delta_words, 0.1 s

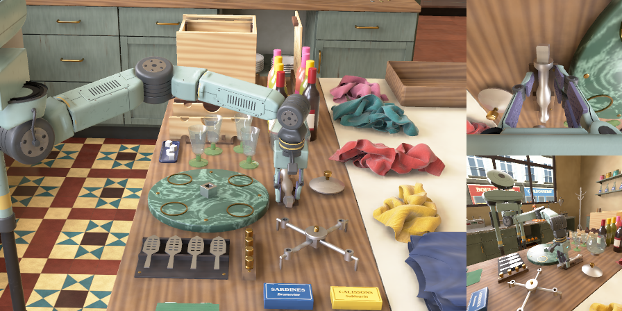R 157 826 1580, 0 98 17, -100 0 2, 38. Base. Camera 858, 1 42 91, 100 -2 0

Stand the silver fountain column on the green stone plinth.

R close 38 B500500500
